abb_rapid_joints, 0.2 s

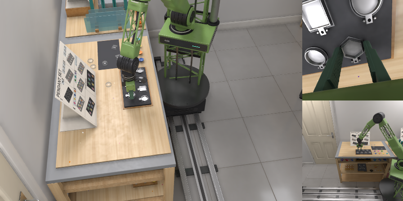R joints 7 37 114 0 29 56, 767 -88 27, 0 0 -100, 89 46 0, 42. Torso joints 603. Base. Camera 1859 461 1359, -61 -24 -75, -34 94 -3
MoveAbsJ [7.1,36.7,114.3,-0.2,29.1,55.9], vmax, fine, tool0;
g_MoveTo 41.7;
Set_torso [603.2];
Set_base [0.0,0.0,0.0];

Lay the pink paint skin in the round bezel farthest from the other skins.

MoveAbsJ [7.1,35.9,114.0,-0.2,30.2,55.9], vmax, fine, tool0;
